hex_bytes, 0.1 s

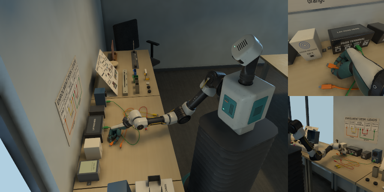R -218 1035 959, -26 77 -59, -90 3 43, 4, tips 16 33 124, 16 60 125, 7 44 71, -10 40 63, -21 39 56. Base. Camera 1048, -1 58 82, 100 1 0

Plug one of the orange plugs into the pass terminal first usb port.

800800800800800800FFF8008008008008008008008017F28008008007FA7F97F3800800800
